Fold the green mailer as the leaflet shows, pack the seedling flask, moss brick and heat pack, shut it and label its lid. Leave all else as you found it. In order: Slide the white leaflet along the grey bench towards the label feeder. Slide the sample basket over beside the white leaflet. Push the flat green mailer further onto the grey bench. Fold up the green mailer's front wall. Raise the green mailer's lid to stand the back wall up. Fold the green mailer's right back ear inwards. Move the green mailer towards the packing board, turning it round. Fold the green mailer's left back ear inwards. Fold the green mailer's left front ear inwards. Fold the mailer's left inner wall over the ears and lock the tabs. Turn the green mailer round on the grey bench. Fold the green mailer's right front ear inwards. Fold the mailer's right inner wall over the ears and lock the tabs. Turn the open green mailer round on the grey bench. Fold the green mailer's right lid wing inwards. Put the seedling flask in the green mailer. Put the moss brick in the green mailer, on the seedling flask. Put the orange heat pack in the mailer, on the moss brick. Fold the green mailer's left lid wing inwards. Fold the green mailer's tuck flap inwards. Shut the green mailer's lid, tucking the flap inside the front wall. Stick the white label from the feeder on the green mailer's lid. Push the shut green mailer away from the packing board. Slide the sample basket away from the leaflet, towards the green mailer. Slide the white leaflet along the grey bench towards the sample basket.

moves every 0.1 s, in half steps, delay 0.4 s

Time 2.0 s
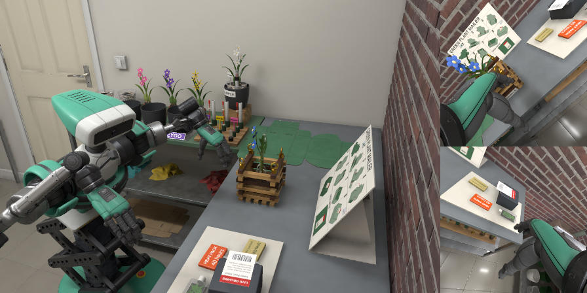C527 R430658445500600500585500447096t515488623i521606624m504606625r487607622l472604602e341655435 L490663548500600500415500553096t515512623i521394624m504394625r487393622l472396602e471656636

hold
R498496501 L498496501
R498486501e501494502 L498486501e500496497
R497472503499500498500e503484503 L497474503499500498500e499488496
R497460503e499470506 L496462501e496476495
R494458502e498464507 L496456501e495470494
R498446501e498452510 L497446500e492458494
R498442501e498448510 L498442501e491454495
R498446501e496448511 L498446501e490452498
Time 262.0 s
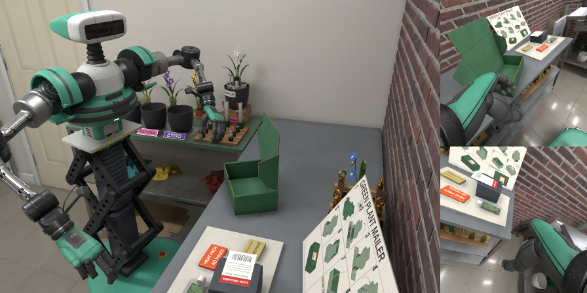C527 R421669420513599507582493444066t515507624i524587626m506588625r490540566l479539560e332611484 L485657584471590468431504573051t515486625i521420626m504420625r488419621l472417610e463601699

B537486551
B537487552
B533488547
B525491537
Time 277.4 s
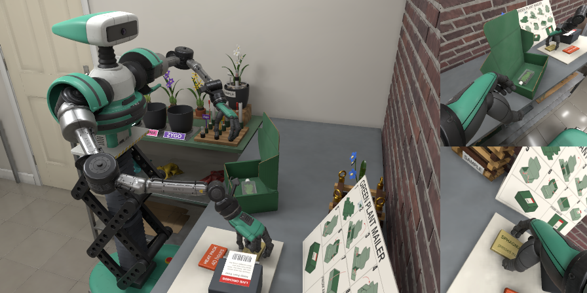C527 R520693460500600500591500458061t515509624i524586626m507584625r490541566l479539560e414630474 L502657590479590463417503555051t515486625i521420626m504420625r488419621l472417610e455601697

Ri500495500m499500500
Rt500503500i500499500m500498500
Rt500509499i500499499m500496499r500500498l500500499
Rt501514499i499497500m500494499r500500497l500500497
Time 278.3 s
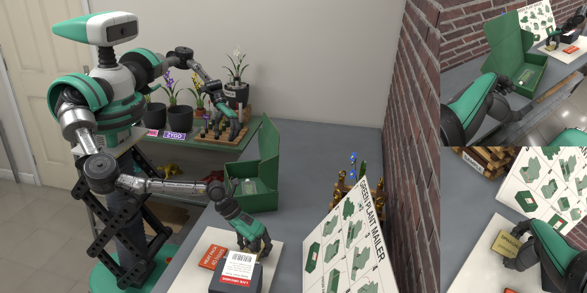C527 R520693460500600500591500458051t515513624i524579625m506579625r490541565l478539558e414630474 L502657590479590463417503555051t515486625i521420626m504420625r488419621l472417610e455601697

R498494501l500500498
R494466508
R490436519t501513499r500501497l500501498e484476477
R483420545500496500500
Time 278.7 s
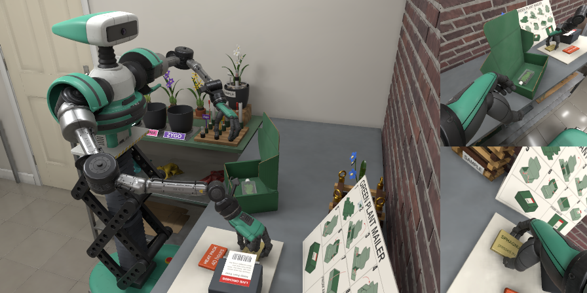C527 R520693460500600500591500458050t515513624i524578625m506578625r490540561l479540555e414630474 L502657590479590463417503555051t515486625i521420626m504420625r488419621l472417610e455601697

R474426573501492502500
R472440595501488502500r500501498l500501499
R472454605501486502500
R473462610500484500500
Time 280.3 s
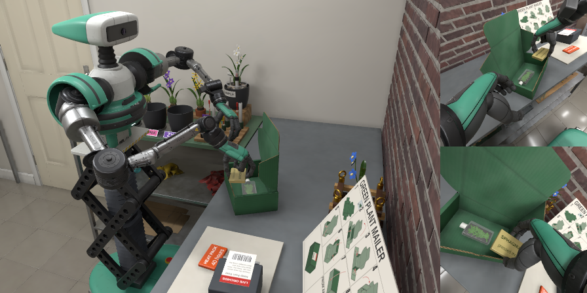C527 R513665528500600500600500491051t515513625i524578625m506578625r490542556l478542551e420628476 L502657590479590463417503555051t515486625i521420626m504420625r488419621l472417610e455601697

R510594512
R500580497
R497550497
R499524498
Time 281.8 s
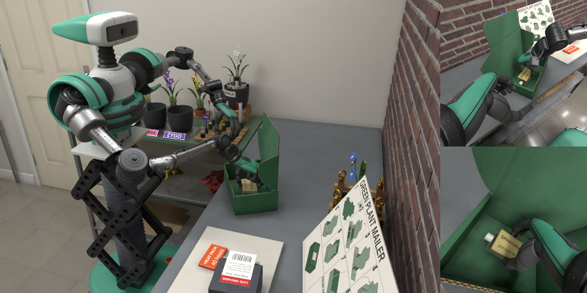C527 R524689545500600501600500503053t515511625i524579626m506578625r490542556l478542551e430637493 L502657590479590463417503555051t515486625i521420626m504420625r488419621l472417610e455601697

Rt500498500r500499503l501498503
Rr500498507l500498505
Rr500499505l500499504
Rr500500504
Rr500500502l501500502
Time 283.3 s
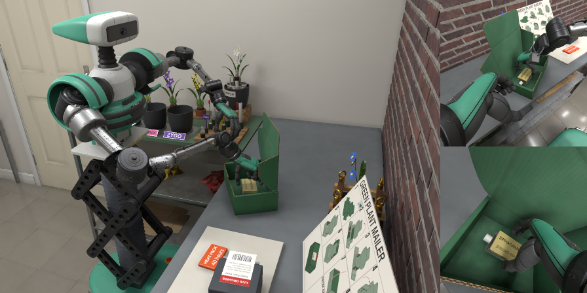C527 R524684544500600501600500503073t515503625i524591626m507591625r490540566l478539559e430636493 L502657590479590463417503555051t515486625i521420626m504420625r488419621l472417610e455601697

R434498407501516502500e424496433
R433502405501516502500e421494438
R434502407501514502500e419488442
R436502405500514500500e416482447
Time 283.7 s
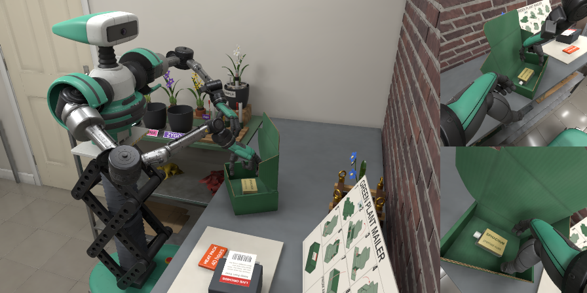C527 R517671535500600500600500498078t515500625i524593626m507593625r490540566l478539559e427630484 L502657590479590463417503555051t515486625i521420626m504420625r488419621l472417610e455601697

R443502402498516501500e419478455
R451504396498516501500e423474462
R462508394501516502500e431474469
R471508389501516502500e441474476
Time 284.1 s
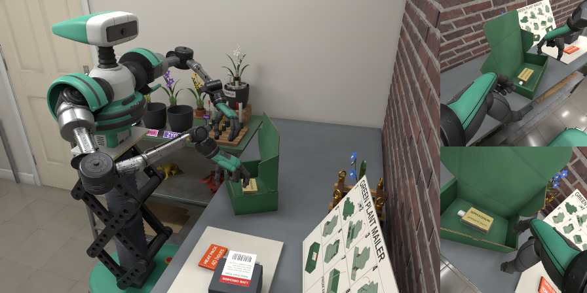C527 R504671517501600500599500488078t515500625i524593626m507593625r490540566l478539559e411629471 L502657590479590463417503555051t515486625i521420626m504420625r488419621l472417610e455601697

R480510387500516500500e451474481
R484510386498516501500
R489510388500514500500
R489508388500514500500
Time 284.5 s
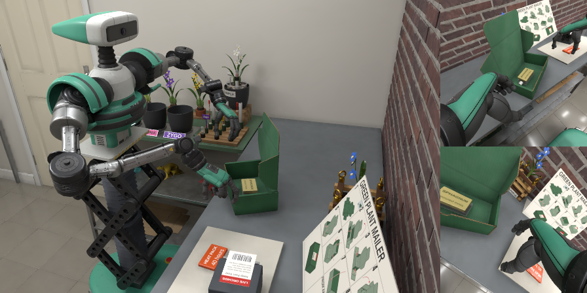C527 R495672496500600500597500477078t515500625i524593626m507593625r490540566l478539559e396624463 L502657590479590463417503555051t515486625i521420626m504420625r488419621l472417610e455601697

R487510386500516500500
R488510394498516501500
R493506431
R496502473499504498500
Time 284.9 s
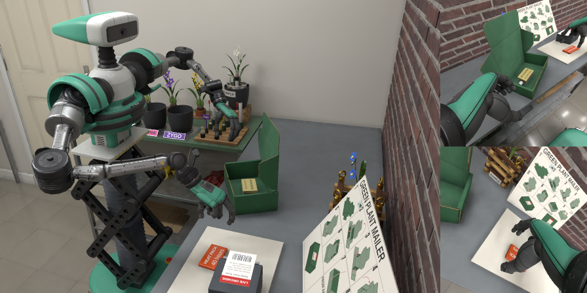C527 R492674473500600500594500467078t515500625i524593626m507593625r490540566l478539559e387619460 L502657590479590463417503555051t515486625i521420626m504420625r488419621l472417610e455601697

hold
hold
hold
hold
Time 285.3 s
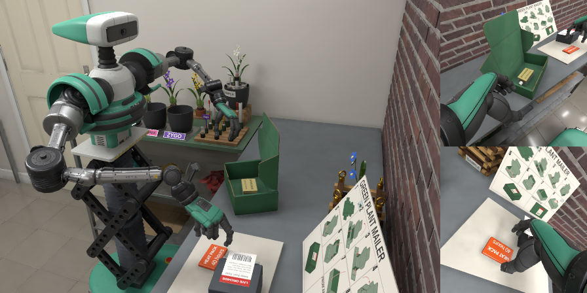C527 R490676455500600500591501459078t515500625i524593626m507593625r490540566l478539559e383617459 L502657590479590463417503555051t515486625i521420626m504420625r488419621l472417610e455601697

hold
R501500502
hold
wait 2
R500532500
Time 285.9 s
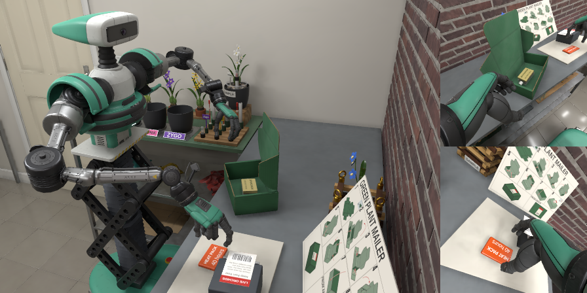C527 R490676455500600500591500459078t515500625i524593626m507593625r490540566l478539559e383617459 L502657590479590463417503555051t515486625i521420626m504420625r488419621l472417610e455601697

R501564502
R500578503
R500564503
R500546500
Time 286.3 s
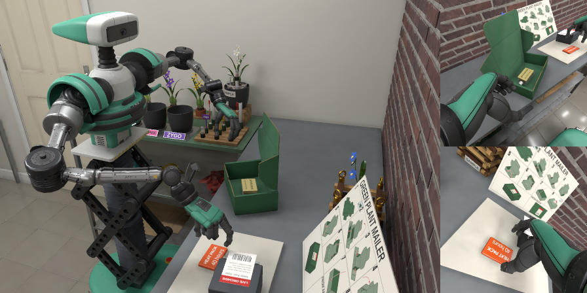C527 R490676456500600500591500459078t515500625i524593626m507593625r490540566l478539559e383617459 L502657590479590463417503555051t515486625i521420626m504420625r488419621l472417610e455601697

R500530500
R500516500
hold
R500500500
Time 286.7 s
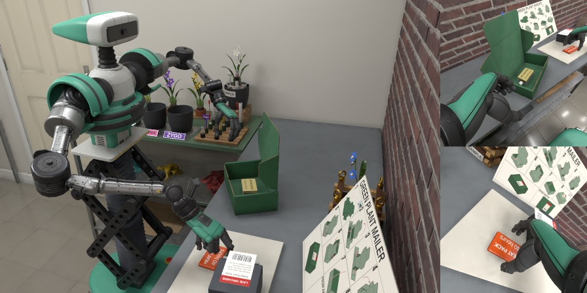C527 R490690456500600500591500459078t515500625i524593626m507593625r490540566l478539559e385622461 L502657590479590463417503555051t515486625i521420626m504420625r488419621l472417610e455601697

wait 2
Rt500504500i500495500m500495500
hold
Rt500504500m500495500
Rt500504500i500495500m500495500
Rt500504500m500495500
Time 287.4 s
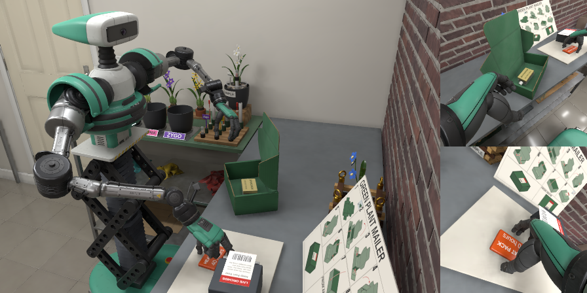C527 R490693456500600500591500459078t515500625i524593626m507593625r490540566l478539559e385624461 L502657590479590463417503555051t515486625i521420626m504420625r488419621l472417610e455601697

Rt500504500i500495500m500495500
Rt500504500i500495500m500495500
Rt500504500i500495500m500495500
Rt500504500i500495500m500495500
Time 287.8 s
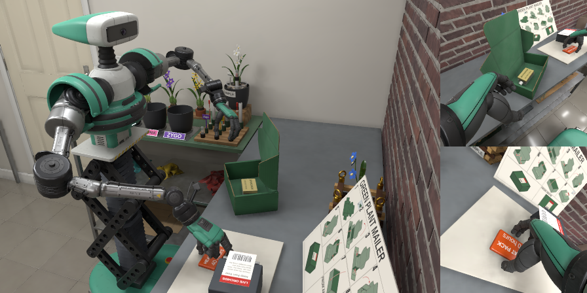C527 R490693456500600500591500459068t515505625i524587626m506587625r490540566l478539559e385624461 L502657590479590463417503555051t515486625i521420626m504420625r488419621l472417610e455601697

Rt500504500i500495500m500495500
Rt500499500i500495500m500499500
Rt500502500i499499500m500499500
Rt500507500i499498500m500497499r500500499l501500499
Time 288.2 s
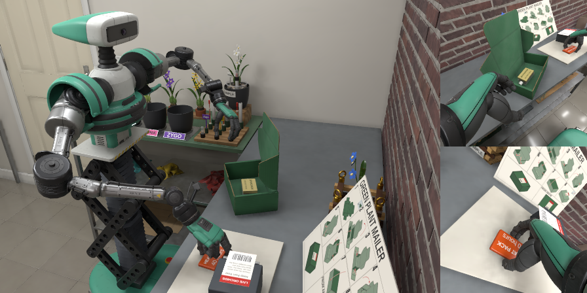C527 R490693456500600500591500459057t515509625i524581626m506580625r490540566l478539559e385624461 L502657590479590463417503555051t515486625i521420626m504420625r488419621l472417610e455601697

Rt501513499i499497499m500495498r500500497l501501497
Rt501513499i500495499
Rt501513499i500494499m500494499r500500497l501500497
Rm500493499r500500497l500500498
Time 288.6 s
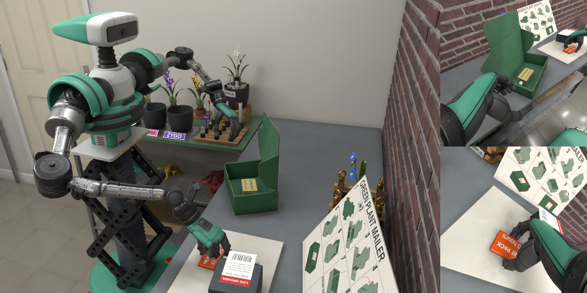C527 R490693456500600500591500459054t515509625i524578626m506578626r490540566l478539559e385624461 L502657590479590463417503555051t515486625i521420626m504420625r488419621l472417610e455601697

Rt500512499l500500498
Rr500500497l500500498
R498494501
R495468507r500501497l500501498
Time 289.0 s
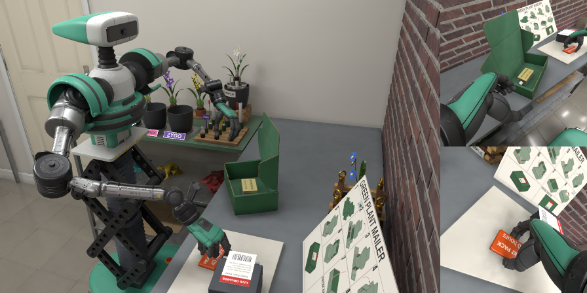C527 R490693456500600500591500459052t515511625i524578625m507578625r490540562l479539556e385624461 L502657590479590463417503555051t515486625i521420626m504420625r488419621l472417610e455601697

R493440516
R497424541500496500500e490470490
R506430567500492500500r499501499l500501499e502476493
R522446588500488500500e524496501
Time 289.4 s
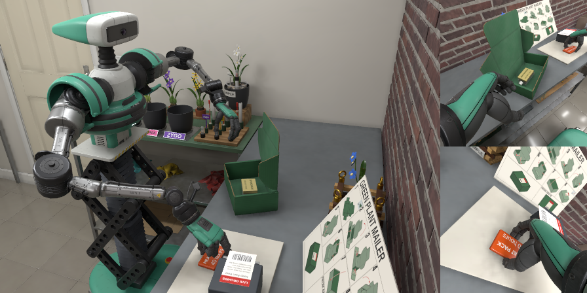C527 R490693456500600500591500459052t515511624i524578625m507577625r490540559l479540553e385624461 L502657590479590463417503555051t515486625i521420626m504420625r488419621l472417610e455601697

R536466597501486502500
R544474601501484502500r500501499
R545474600501484502500
R544474601500484500500
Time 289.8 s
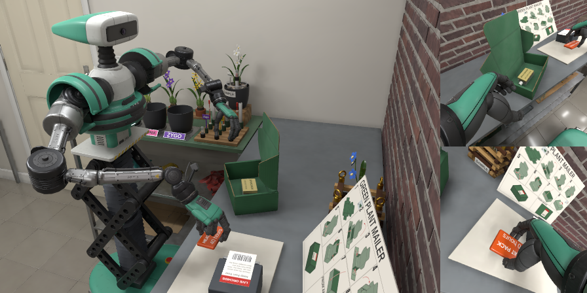C527 R490679465501600500592499462052t515511624i524578625m507577625r490542557l478541552e383619460 L502657590479590463417504555051t515486625i521420626m504420625r488419621l472417610e455601697

R542474602500484500500
R542474602500484500500
R544474601500484500500e571508530
R544476601500484500500e571504533
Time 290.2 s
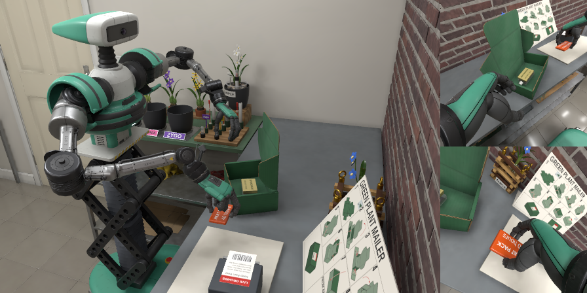C527 R499673486500600500596500472052t515511624i524578625m507577625r490543556l478541551e393623462 L502657590479590463417503555051t515486625i521420626m504420625r488419621l472417610e455601697

R544476601502484499500
R544484601502484499500
R544494601500484500500
R542506602500484500500
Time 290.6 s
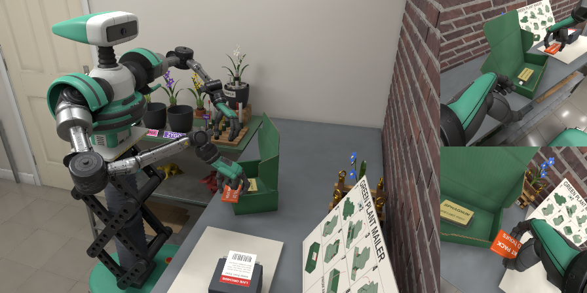C527 R507668506500600500598500483052t515511624i524578625m507577625r490543556l478541551e407626468 L502657590479590463417503555051t515486625i521420626m504420625r488419621l472417610e455601697

R543516600499484498500
R538538591499486498500e547512557
R532556574500488500500e535514552
R518572544502494499500e515522537
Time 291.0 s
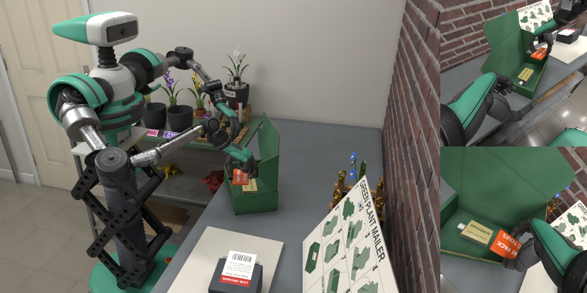C527 R516666527499600500600501494052t515511624i524578625m507577625r490543556l478541551e421628477 L502657590479590463417503555051t515486625i521420626m504420625r488419621l472417610e455601697

R505578516
R499568498
R499544498
R500520500
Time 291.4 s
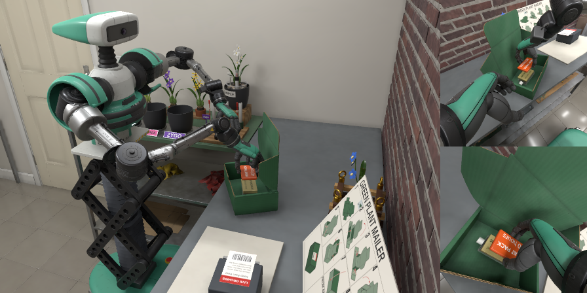C527 R524674544499600500600501504052t515511624i524578625m507577625r490543556l478541551e431630489 L502657590479590463417504555051t515486625i521420626m504420625r488419621l472417610e455601697

hold
hold
R499500498
hold
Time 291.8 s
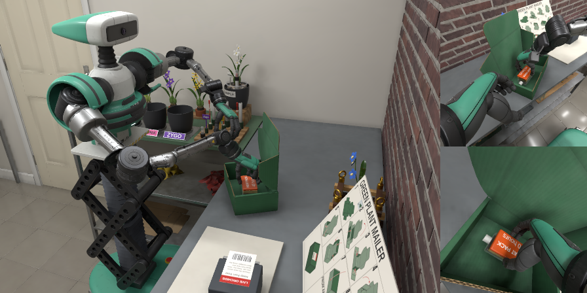C527 R524686545500600500600500503052t515511624i524578625m507577625r490543556l478541551e431635493 L502657590479590463417503555051t515486625i521420626m504420625r488419621l472417610e455601697

hold
hold
R499500498
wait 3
Rt501506500i500497500m499497500
Rt500499500i500499500m500499500
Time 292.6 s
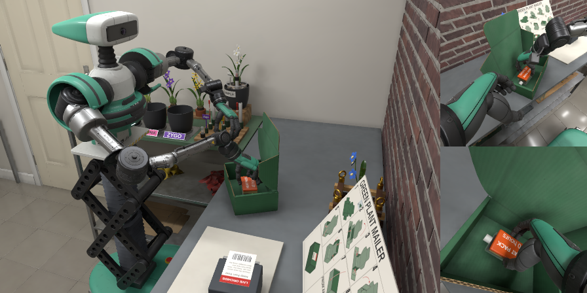C527 R524686545500600500600500503052t515511624i524578625m507577625r490543556l478541551e430635493 L502657590479590463417503555051t515486625i521420626m504420625r488419621l472417610e455601697

Ri500501500m500501500
Rt500499500i500502500m500502500
Rt500499500i500503500m500503500
Rt500497500i500503500m500503500
Rt500496500i500506500m500506500r500499502l500499502
Rt500498500r500498506l501498505
Rt500501500l500499504
hold
Rr500500502l500500502
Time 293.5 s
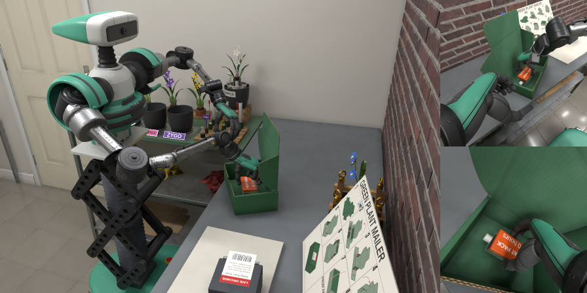C527 R523687544500600500600500503058t515508625i524581625m507581625r490543556l478541551e430635492 L502657590479590463417503555051t515486625i521420626m504420625r488419621l472417610e455601697

Rr500500502
Rr500500502
Rr500500502l501500502
Rr500500502
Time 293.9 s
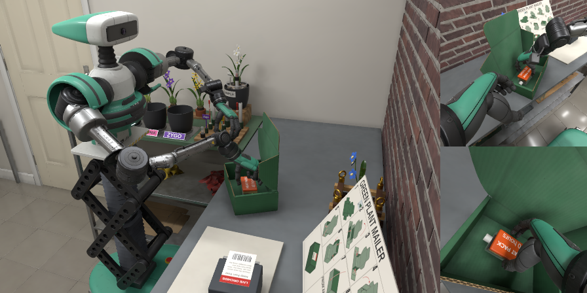C527 R524686544500600500600500503063t515507625i524586625m507585625r490541563l478540557e430635492 L502657590479590463417503555051t515486625i521420626m504420625r488419621l472417610e455601697

R499494498500498500500
R497470497500494500500l500499501
R496446493500490500500
R489434486500480500500
R478438476500474500500
R460452460499472498500
R443470449499476498500e446480433
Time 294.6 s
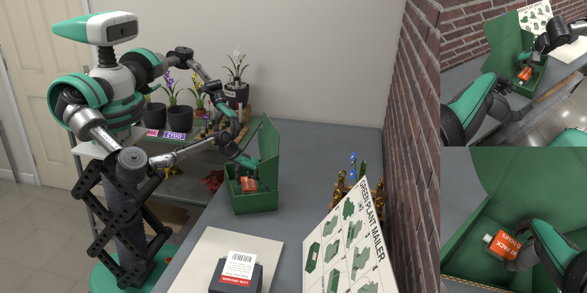C527 R523685544500600500600500505063t515507625i524586625m507585625r490541566l479539559e430634492 L502657590479590463417503555051t515486625i521420626m504420625r488419621l472417610e455601697

R432482439502480499500
R432488442502482499500
R456494461
R481500487
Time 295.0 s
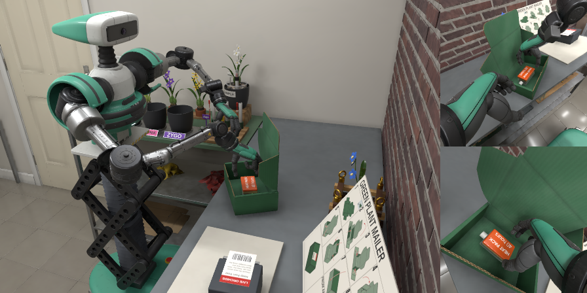C527 R519673540501600500598499521063t515507625i524586625m507585625r490541566l478539559e427630484 L502657590479590463417503555051t515486625i521420626m504420625r488419621l472417610e455601697

hold
R501500502
hold
Ri499501500
